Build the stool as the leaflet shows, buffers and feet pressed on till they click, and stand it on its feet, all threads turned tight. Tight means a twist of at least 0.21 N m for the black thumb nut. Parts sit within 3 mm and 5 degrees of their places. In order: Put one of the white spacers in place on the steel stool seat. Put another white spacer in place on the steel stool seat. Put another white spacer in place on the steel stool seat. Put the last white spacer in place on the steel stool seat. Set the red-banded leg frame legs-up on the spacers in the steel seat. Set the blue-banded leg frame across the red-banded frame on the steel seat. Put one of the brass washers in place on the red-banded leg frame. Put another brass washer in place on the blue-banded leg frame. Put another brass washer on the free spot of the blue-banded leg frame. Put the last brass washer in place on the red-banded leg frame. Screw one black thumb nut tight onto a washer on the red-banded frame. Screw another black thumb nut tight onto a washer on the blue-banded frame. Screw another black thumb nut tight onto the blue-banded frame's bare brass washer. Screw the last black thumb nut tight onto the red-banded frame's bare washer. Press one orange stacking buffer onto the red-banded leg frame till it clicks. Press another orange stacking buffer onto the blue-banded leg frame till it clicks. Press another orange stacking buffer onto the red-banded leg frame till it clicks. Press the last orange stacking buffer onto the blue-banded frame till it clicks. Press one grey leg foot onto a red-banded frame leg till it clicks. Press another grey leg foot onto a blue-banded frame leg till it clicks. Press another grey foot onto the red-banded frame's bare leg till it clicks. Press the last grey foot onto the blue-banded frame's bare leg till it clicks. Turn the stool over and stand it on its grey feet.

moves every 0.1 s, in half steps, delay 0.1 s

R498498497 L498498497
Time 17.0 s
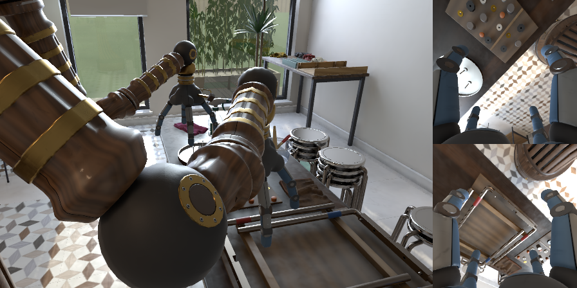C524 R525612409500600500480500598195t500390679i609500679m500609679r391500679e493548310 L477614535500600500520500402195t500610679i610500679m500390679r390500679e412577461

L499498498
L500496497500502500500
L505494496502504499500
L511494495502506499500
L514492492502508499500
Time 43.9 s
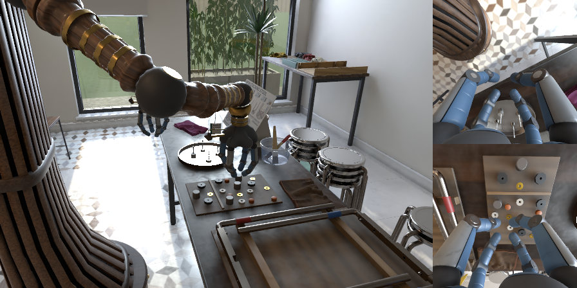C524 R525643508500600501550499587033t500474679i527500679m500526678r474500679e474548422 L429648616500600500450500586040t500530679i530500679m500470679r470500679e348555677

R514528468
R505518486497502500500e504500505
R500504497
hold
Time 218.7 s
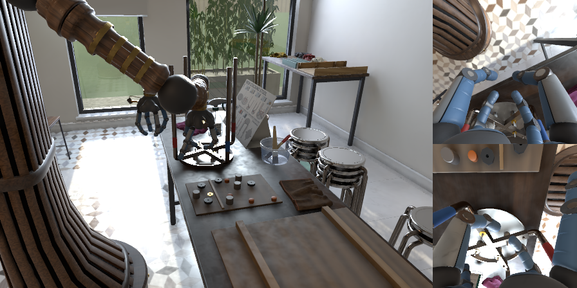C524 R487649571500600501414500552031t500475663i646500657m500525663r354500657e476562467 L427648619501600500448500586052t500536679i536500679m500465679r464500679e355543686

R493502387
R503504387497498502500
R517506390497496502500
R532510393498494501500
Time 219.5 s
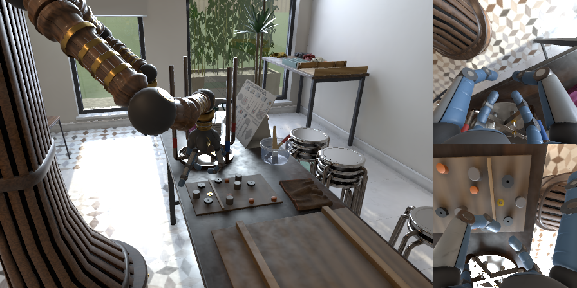C524 R495653524500600501414500551031t500475663i646500657m500525663r354500657e467560426 L427648619501600500448500586052t500536679i536500679m500465679r464500679e355543686

R515538469499498498500
R506522488
R499506496
hold
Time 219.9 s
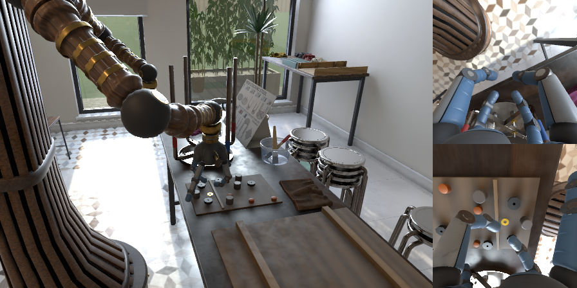C524 R500661516500600500413500549031t500475663i646500657m500525663r354500657e465560422 L427648619500600500448500586052t500536679i536500679m500465679r464500679e355543686

hold
Re510492503
Re525474504
R500498500e537458508
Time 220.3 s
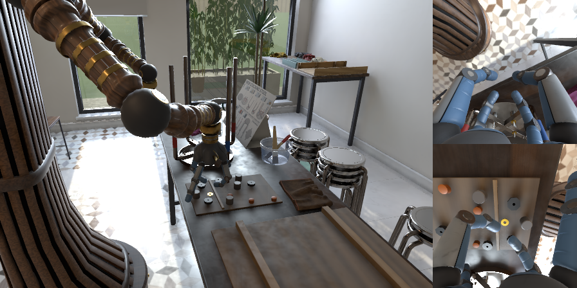C524 R499661516500600500413500549031t500475663i646500657m500525663r354500657e467557422 L427648619501600500448500586052t500536679i536500679m500465679r464500679e355543686

Re541450510
Re541450512
Re539450514
R499498498e539450516
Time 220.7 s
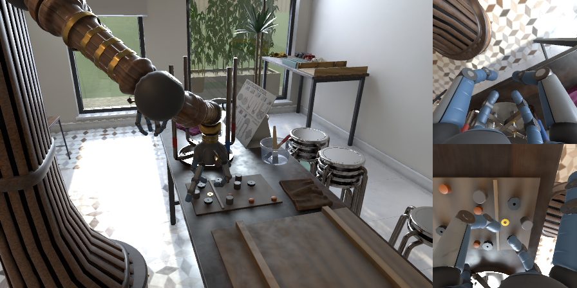C524 R499661516500600500413501550031t500475663i646500657m500525663r354500657e474549424 L427648619500600500448500586052t500536679i536500679m500465679r464500679e355543686

Re537450520
R499498498501500502500e536450523
Re530458521
hold
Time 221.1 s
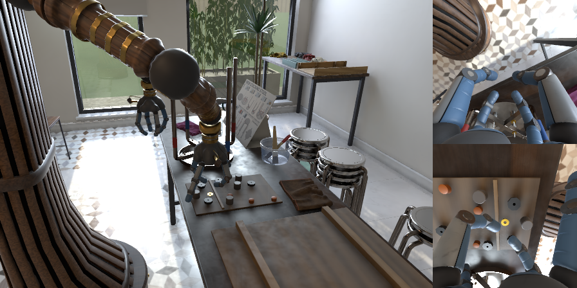C524 R499661516500600500413500550031t500475663i646500657m500525663r354500657e482538428 L427648619500600500448500586052t500536679i536500679m500465679r464500679e355543686

hold
hold
R490510503t500503500m500498500
R480520507t500505500m500495500
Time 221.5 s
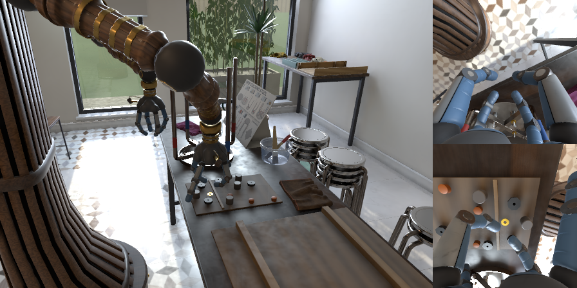C524 R499661516500600500413500550031t500475663i646500657m500525663r354500657e484536429 L427647619501600500448500586052t500536679i536500679m500465679r464500679e355543686

R477524509t500505500
R480524507t500505500m500495500
R488522504t500505500m500495500
R496520501t500507495i497500502m500489493r503500503
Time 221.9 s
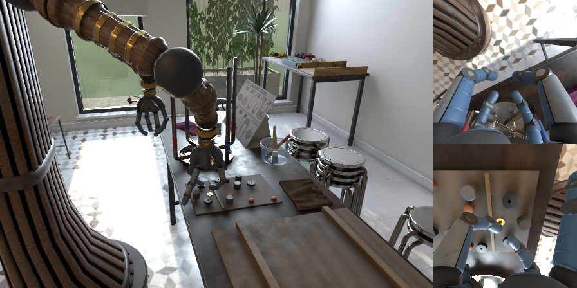C524 R495666518500600500413500550020t500480663i646500657m500520663r354500657e483539431 L427648619500600500448500586052t500536679i536500679m500465679r464500679e355543686

R497518500t500502500i499500500m500498500r500501500
R499516498t500499501i501500499r499500500
R499514498m500503503
R499510498
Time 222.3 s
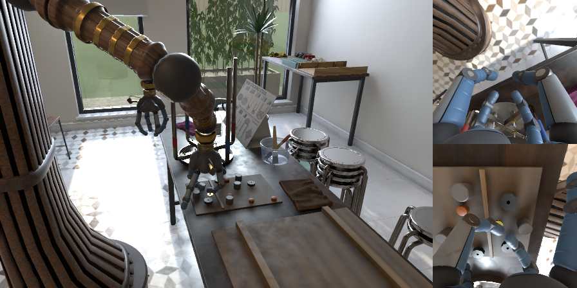C524 R495671518500600500413500550012t500484663i646500657m500516662r354500657e482543432 L427648619501600500448500586052t500536679i536500679m500465679r464500679e355543686

R499504498
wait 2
R499500498
R499502498
hold
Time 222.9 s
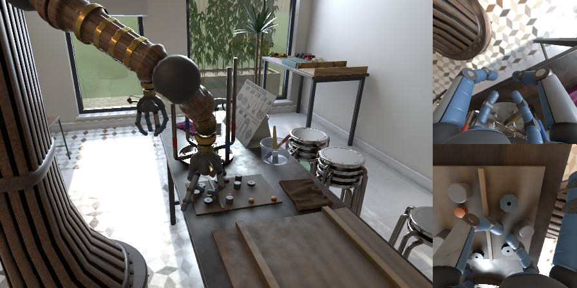C524 R495672518500600500413500550012t500484662i646500657m500516662r355500658e481543432 L427648619501600500448500586052t500536679i536500679m500465679r464500679e355543686

hold
R490500500
R484500502
R483500500t500500501
R483500500
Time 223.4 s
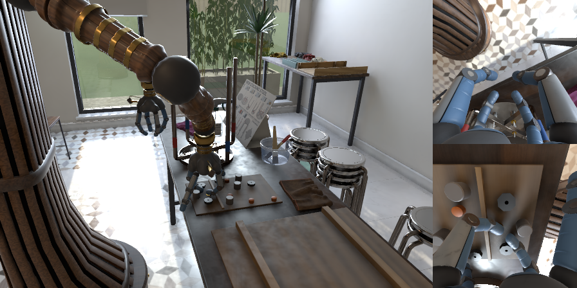C524 R494672518500600500413500549012t500484662i646500657m500516662r355500658e481544432 L427648619500600500448500586052t500536679i536500679m500465679r464500679e355543686

R483500500e502500506
R483500500t500499501
R483502500
R483500500
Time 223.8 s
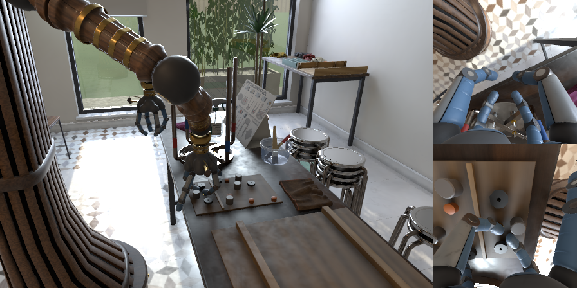C524 R490672519500600500413500549012t500484662i646500657m500516662r355500658e481544432 L427648619501600500448500586052t500536679i536500679m500465679r464500679e355543686

R486498501t500499502
R488494501t500499502
R493488500
R499482498
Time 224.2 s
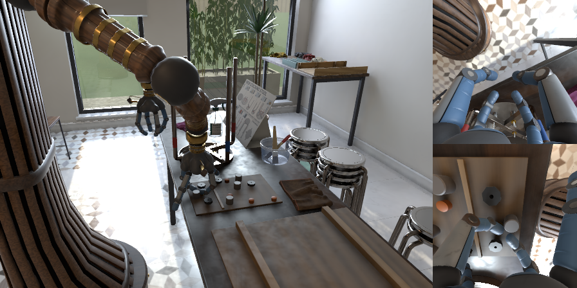C524 R487672519500600500413500549013t500483664i646500657m500516662r355500658e481544432 L427648619500600500448500586052t500536679i536500679m500465679r464500679e355543686

R500474497t500500499
R499470498
R499480498
hold
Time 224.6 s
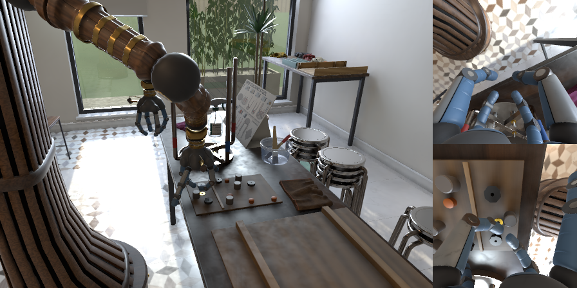C524 R487667519500600500413500550013t500483663i646500657m500516662r355500658e481541430 L427648619500600500448500586052t500536679i536500679m500465679r464500679e355543686

hold
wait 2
R502494496t500495499m500506500
R508490494t500492499m500509500
R510488493t500493500
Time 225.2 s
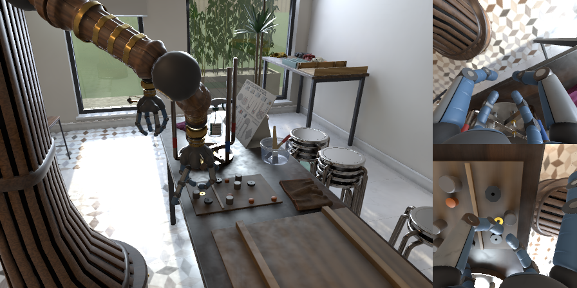C524 R487665519500600500413500549016t500482663i646500657m500517662r355500658e482540430 L427648619500600500448500586052t500536679i536500679m500465679r464500679e355543686

R508490494
R508490494
R510488493
R510488493
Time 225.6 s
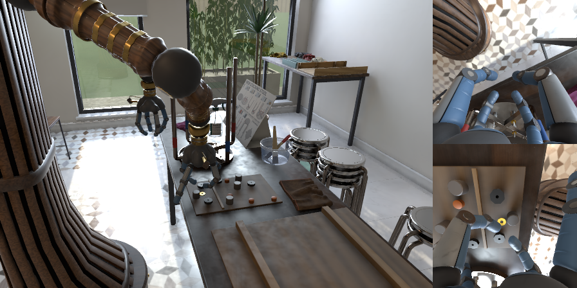C524 R490663518500600500413500550030t500475663i646500657m500525663r355500658e482538428 L427648619500600500448500586052t500536679i536500679m500465679r464500679e355543686

R508490494
hold
hold
R499498498
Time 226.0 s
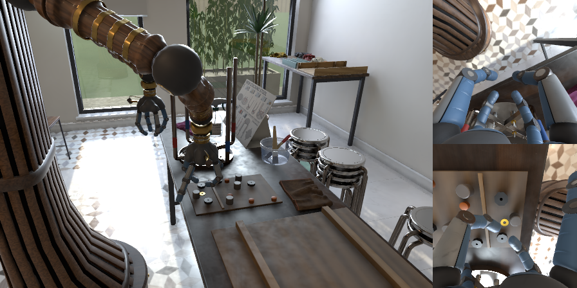C524 R492661517500600500413500549030t500475663i646500657m500525663r355500658e482537428 L427648619500600500448500586052t500536679i536500679m500465679r464500679e355543686

hold
R499500498
R499510498500506500500
R499518498500512500500
R499524498500514500500
R500528500500512500500
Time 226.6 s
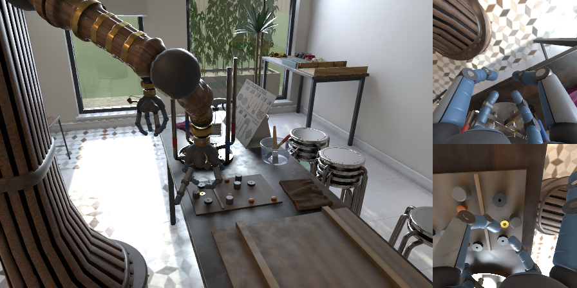C524 R492664517500600500416500555030t500475663i646500657m500525663r355500658e482539428 L427648619501600500448500586052t500536679i536500679m500465679r464500679e355543686

R499532498
R499530498500502497500
R499522498
R497516500500500500500
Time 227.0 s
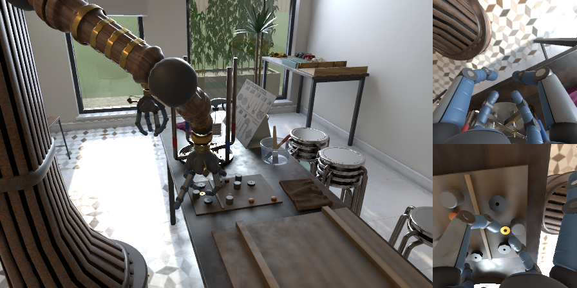C524 R492671517500600500419500558030t500475663i646500657m500525663r355500658e480544430 L427648619500600500448500586052t500536679i536500679m500465679r464500679e355543686

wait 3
R499502498
Rt500499500
R499502498
Rt500499501
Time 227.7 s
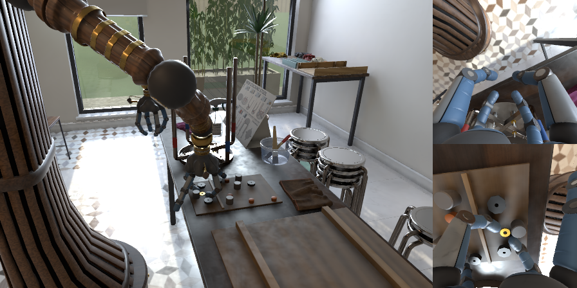C524 R492673517500600500419500558030t500475662i646500657m500525662r355500658e479546430 L427648619501600500448500586052t500536679i536500679m500465679r464500679e355543686

Rm500501501
hold
Rt500501501m500498501
Rt500504501m500496501
R498504497
R498502497t500505500m500495500
Rt500505500m500495500
R499500498t500505500m500495500
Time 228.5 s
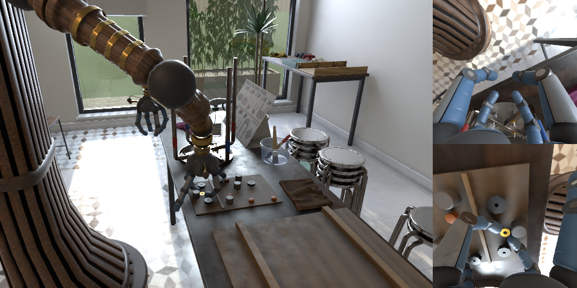C524 R492673517500600500419500558022t500480663i646500657m500521663r355500658e479545430 L427648619501600500448500586052t500536679i536500679m500465679r464500679e355543686

Rt500501499i499500501m500498499
Rt500502498i494500505m500495497r503500502
Ri493500506r507500506
Ri492500506r508500506
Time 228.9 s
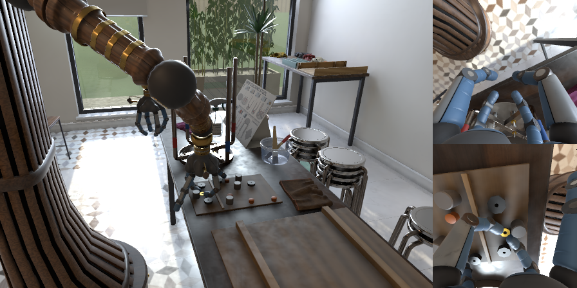C524 R492673517500600500419500558015t500483662i644500659m500518662r356500660e479546430 L427648619500600500448500586052t500536679i536500679m500465679r464500679e355543686

Ri492500506r506500504
R498498497i492500506r505500504
R498490497i492500505
R498482497i492500505r502500502e510486503
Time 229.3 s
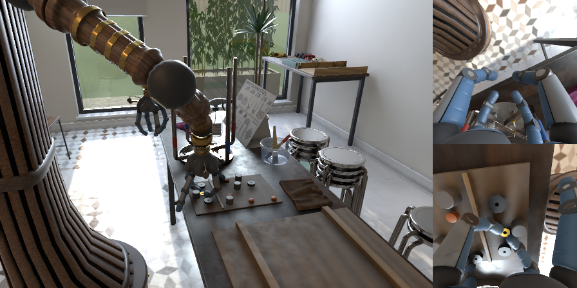C524 R492672517501600501419500558015t500483662i634500666m501518662r365500667e479545430 L427648619501600500448500586052t500536679i536500679m500465679r464500679e355543686

R499474498i492500505e511480502
R499470498i493500504
R499470498i494500503r501500500
R499472498
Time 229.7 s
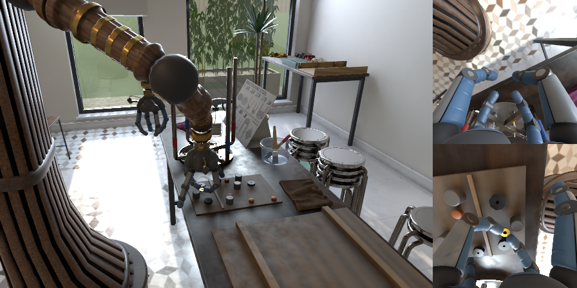C524 R492667517500600500419500558015t500483662i625500672m501518662r368500669e480542429 L427648619500600500448500586052t500536679i536500679m500465679r464500679e355543686

R499478498r503500502
R499486498m499496498r506500503
hold
hold
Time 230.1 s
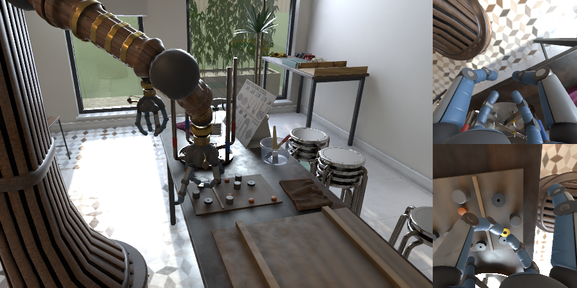C524 R492663517500600500419500558015t500483662i621500674m500518662r371500671e481539427 L427648619501600500448500586052t500536679i536500679m500465679r464500679e355543686

R499498498r505500502
hold
R497492500
R498476504
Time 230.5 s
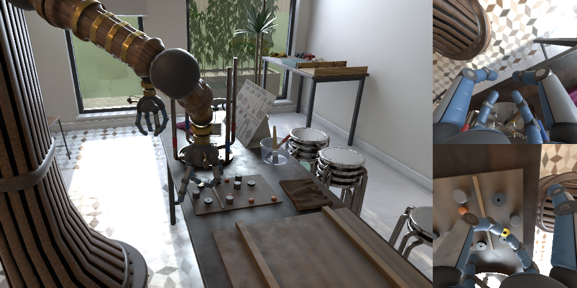C524 R492662517500600500419500558015t500483662i621500674m500518663r379500674e481539427 L427648619500600500448500586052t500536679i536500679m500465679r464500679e355543686

R494460516
R487454544500498500500
R479458570
R474470587500496500500e525504573
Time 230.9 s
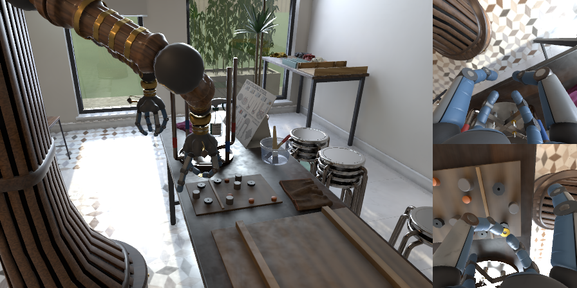C524 R489653526500600500418500558015t500483662i621500674m500518663r379500674e485536433 L427647619500600500448500586052t500536679i536500679m500465679r464500679e355543686

R476480596e525508586
R481488597500498500500e518514590
R488492597500498500500e514514591
R497494598e511512593
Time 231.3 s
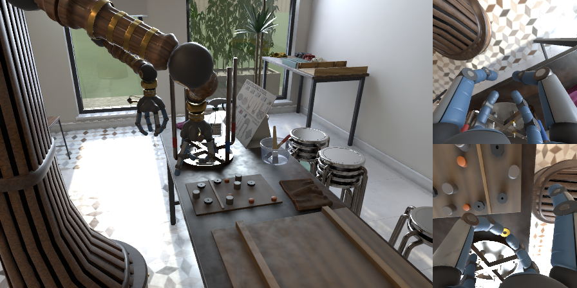C524 R485650545500600500417500556015t500483662i621500674m500518663r379500674e488538447 L427648619500600500448500586052t500536679i536500679m500465679r464500679e355543686

R502496599502498499500e506512594
R510496599502496499500e502508595
R519498595502494499500e499504594
R529498592502490499500e495500592
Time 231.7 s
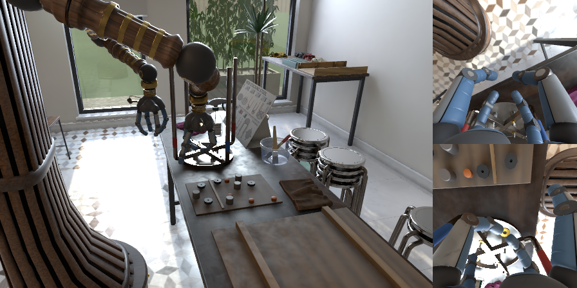C524 R487649568500600499416500554015t500483662i621500674m500518663r379500674e490540469 L427648619500600500448500586052t500536679i536500679m500465679r464500679e355543686

R533498590502486499500e491498593
R525498586502488499500e487496591
R498498573503498498500e485502575
R454502545503514498500e485512541
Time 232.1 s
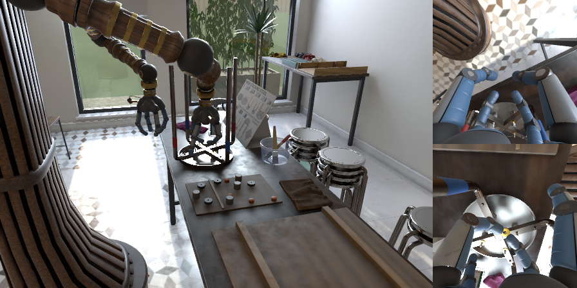C524 R492650588499600499412500547015t500483662i621500674m500518663r379500674e488540490 L427648619500600500448500586052t500536679i536500679m500465679r464500679e355543686

R432510519503522498500
R446522504502516499500t500503499m500495497
R470524499502508499500
R489516498
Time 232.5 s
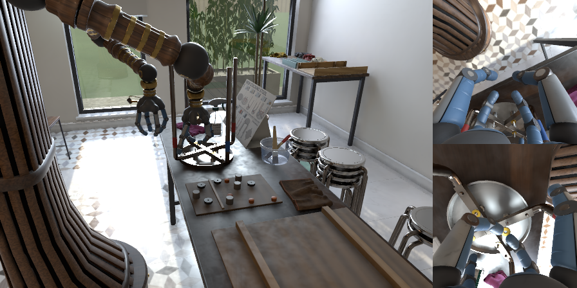C524 R481653593500600500418500557014t500483662i621500674m500517662r379500674e485543496 L427647619501600500448500586052t500536679i536500679m500465679r464500679e355543686

hold
hold
Rt500504498
R499500498
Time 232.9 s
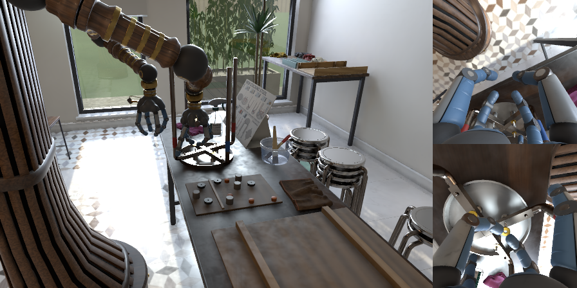C524 R480655593500600500418500558014t500483663i621500674m500517662r379500674e484545496 L427648619500600500448500586052t500536679i536500679m500465679r464500679e355543686

R498512501500502500500
R498520501
R499518498500500500500
R500514497
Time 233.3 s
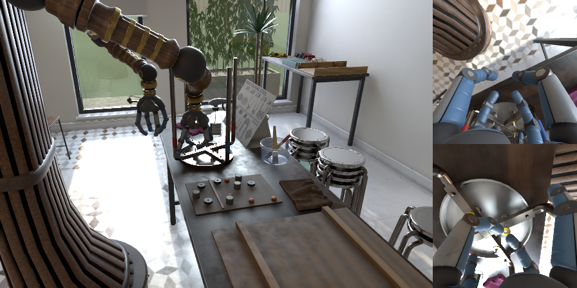C524 R481658594500600500419500558014t500484663i621500674m500517662r379500674e482547497 L427648619501600500448500586052t500536679i536500679m500465679r464500679e355543686

R498512497
R498512497
R499516498
R499514498
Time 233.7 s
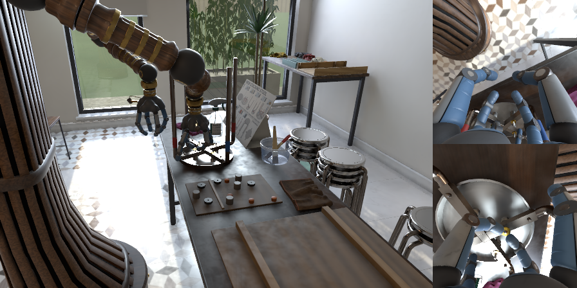C524 R481661594500600500419500558014t500484663i621500674m500517662r379500674e481548498 L427648619501600500448500586052t500536679i536500679m500465679r464500679e355543686

R499506498
hold
hold
Rt500503497m500497498 L506498495500500497500t500498500i498500500m500501500r501500500
Rt500501499m500499499 L514500492498498494500t500492500i493500500m500507500r507500500
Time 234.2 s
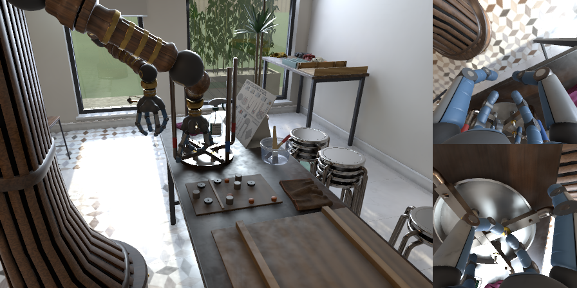C524 R481663594500600500419500558014t500484663i621500674m500517662r379500674e481549498 L427648619501600500448500586052t500536679i536500679m500465679r464500679e355543686

Rt500499500m500501500 L519502489499498491500t500487500i488500500m500511500r512500500
R498494497m500501500 L521502488499498491500t500487500i487500500m500512500r512500500
R498476497t500497500m500502500e510484503 L527504486499498488500t500494500i488500500m500512500r512500500
R502454499500498500500t500493500i511500494m500507500r489500494 L531506485498496487500t500494500i494500500m500505500r506500500
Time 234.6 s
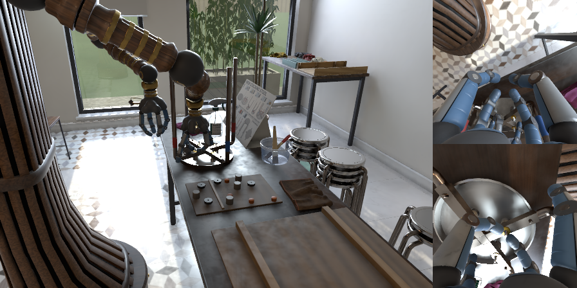C524 R481662594500600500419500558015t500483663i621500674m500517662r379500674e481549498 L432648617506600499447504585030t500524679i526500679m500474679r474500679e355546685

R518436497500494500500t500488500i515500491m500512500r485500491 L533510484498496487500i496500499m500505499r505500499
R533434491500488500500t500488500i516500490m500512500r485500490 L536512482498496484500t500490495i487500493m500512494r512500493
R559460475500478500500i513500490m500508501r488500491 L536514482498496484500t500499500i498500500m500502500r502500500
R566492458498476501500i510500492r491500494e516480474 L537516483497496485500
